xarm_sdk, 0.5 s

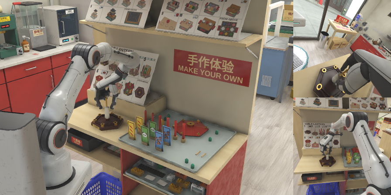R 661 -1 109, -7 0 -100, -18 98 1, 23, tips 21 36 176, 21 98 178, 9 62 105, -14 57 94, -30 55 85. Base. Camera -814 -572 831, 90 21 -39, 22 -97 0
arm.set_servo_cartesian([661.1, -1.3, 109.3, 179.6, -3.8, -169.5])
arm.set_gripper_position(142)
arm.move_thumb(21.2, 35.8, 176.5)
arm.move_index(21.2, 97.8, 178.4)
arm.move_middle(9.0, 61.9, 105.0)
arm.move_ring(-13.8, 56.8, 94.0)
arm.move_little(-30.4, 55.2, 84.5)
base.move(0.0, 0.0, 0.0)

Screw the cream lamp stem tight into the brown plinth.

arm.set_servo_cartesian([661.6, -2.4, 110.4, 179.5, -3.7, -169.5])
arm.set_gripper_position(53)
arm.move_thumb(21.3, 44.3, 176.5)
arm.move_index(22.0, 84.8, 178.1)
arm.move_middle(8.9, 62.1, 105.4)
arm.move_ring(-13.8, 56.9, 94.2)
arm.move_little(-29.8, 55.5, 84.3)
base.move(-0.1, -0.1, 0.0)
